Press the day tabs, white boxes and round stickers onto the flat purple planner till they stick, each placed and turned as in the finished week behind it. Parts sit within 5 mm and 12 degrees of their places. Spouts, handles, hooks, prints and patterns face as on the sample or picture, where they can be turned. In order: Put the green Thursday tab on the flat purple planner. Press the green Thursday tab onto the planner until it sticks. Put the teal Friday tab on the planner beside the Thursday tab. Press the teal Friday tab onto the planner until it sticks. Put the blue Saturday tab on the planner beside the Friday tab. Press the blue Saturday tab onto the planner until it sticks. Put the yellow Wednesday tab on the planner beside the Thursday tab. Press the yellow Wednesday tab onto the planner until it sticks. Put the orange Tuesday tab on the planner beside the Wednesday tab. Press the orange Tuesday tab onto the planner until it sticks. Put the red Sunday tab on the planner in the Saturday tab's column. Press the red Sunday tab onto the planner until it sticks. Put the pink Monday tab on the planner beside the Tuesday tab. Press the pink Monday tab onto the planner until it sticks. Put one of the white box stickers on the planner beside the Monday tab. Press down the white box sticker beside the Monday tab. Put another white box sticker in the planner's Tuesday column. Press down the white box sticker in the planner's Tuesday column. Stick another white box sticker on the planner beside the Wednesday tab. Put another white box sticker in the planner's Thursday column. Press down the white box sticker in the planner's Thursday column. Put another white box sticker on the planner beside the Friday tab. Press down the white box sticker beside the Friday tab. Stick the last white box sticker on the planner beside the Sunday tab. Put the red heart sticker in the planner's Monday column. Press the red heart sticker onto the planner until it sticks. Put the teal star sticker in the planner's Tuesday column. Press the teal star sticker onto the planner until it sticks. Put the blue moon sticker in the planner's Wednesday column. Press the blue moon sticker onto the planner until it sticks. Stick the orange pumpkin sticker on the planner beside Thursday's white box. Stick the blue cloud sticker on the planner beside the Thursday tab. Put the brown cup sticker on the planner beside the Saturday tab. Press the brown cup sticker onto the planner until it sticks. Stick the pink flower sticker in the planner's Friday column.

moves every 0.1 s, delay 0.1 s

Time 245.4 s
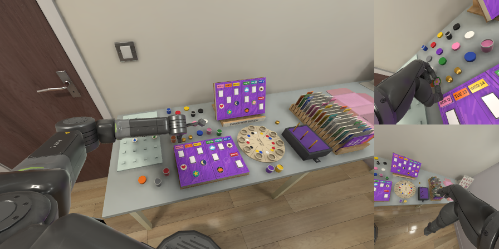C546 R604519290500600500534500594096t515488623i521606624m504606625r487607622l472604602e607500194 L492654368500600498521498402010t517471606i518435608m506457573r490460565l479460558e423592324 E520546

L550499473e543512505
L550499474e545511503
L551500473e547511501
L551500473e548510498
L551499473e549508495
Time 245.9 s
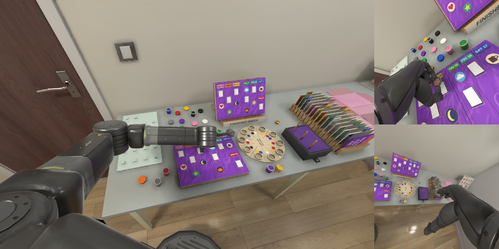C546 R605519289500600500534500594096t515488623i521606624m504606625r487607622l472604602e607500194 L517653355500600498521498402010t517471606i518435608m506457573r490460565l479460558e446598325 E520546

L548500474e548506492
L544502475e545505490
L536505480e537505490
L528509485e528505490
L515512492
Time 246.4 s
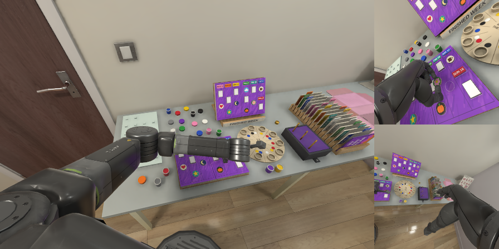C546 R604519290500600500534500594096t515488623i521606624m504606625r487607622l472604602e607500195 L537655344500600498521498402010t517471606i518435608m506457573r490460565l479460558e464600322 E520546

L505511496
L499508499
L499504500
hold
hold
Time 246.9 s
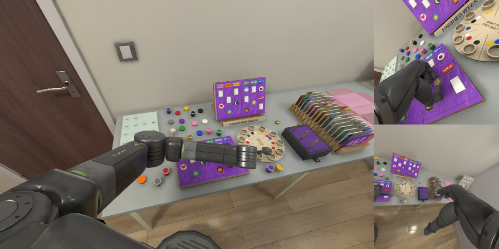C546 R604519290500600500534500594096t515488623i521606624m504606625r487607622l472604602e607500195 L542659342500600498522498402010t517471606i518435608m506457573r490460565l479460558e468602319 E520546

hold
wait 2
L498499501
hold
L498499501
hold
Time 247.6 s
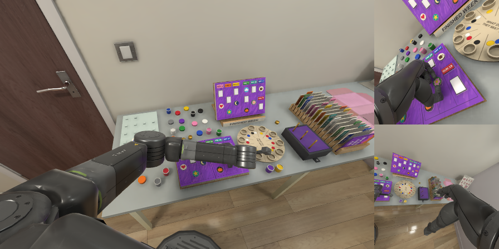C546 R604519290500600500534500594096t515488623i521606624m504606625r487607622l472604602e607500195 L541659342500600498521498402010t517471606i518435608m506457573r490460565l479460558e468602319 E520546

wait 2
L499500500t500501500l500501501
L499501500t500502500i500498500m500500501r500500501
Lt500504500i499496500
Lt500504500i499495500m500500501r500500501l500500501
hold
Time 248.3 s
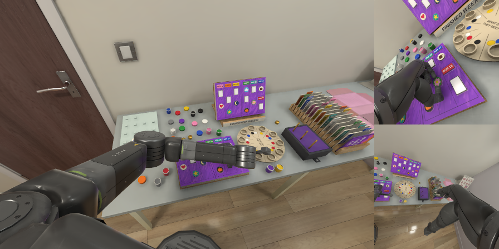C546 R604519290500600500534500594096t515488623i521606624m504606625r487607622l472604602e607500195 L541660342500600498521498402014t517474606i517432608m506457574r490460565l479461559e467602319 E520546

hold
L499498499
L499496499
L499493500499500499500
L500491498498501499500
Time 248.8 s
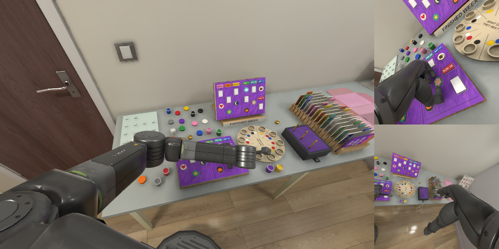C546 R604519290500600500534500594096t515488623i521606624m504606625r487607622l472604602e607500195 L541659342500600498521498402017t517476606i517430608m506457574r490460566l479461560e467602319 E520546

L502492490496501499500
L504496483494500499500
L503501484
L502503491
L500505497
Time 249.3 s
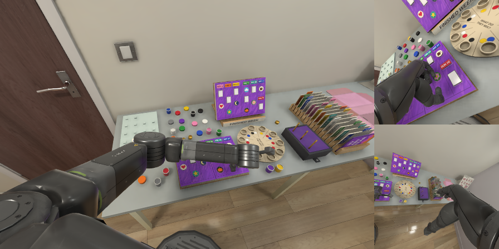C546 R604519290500600500534500594096t515488623i521606624m504606625r487607622l472604602e607500195 L543657336501600492521491403017t517476606i517430608m506457574r490460566l479461560e468603319 E520546

L499506499
L499506500
L499504500
hold
hold
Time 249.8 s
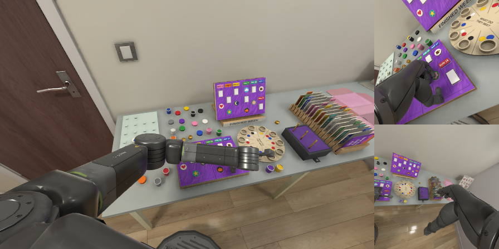C546 R604519290500600500534500594096t515488623i521606624m504606625r487607622l472604602e607500195 L543659336502600492521492403017t517476606i517430607m506457574r490460566l479461560e468604318 E520546

hold
L499498500
L498491499i500499502
L495479500500500500500e496491508
L488469501501500500500e491487511
L473467503i500501499e477488514
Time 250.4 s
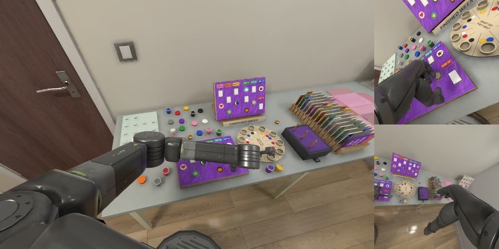C546 R604519290500600500534500594096t515488623i521606624m504606625r487607622l472604602e606500195 L541652336502600493521493403018t517476606i517429609m506457574r490460566l479461560e466601320 E520546

L458472504501500500500e463492513
L449481505e453495511
L446486505501500501500e450495507
L445489505e449494504
L446489505501500501500e448492502
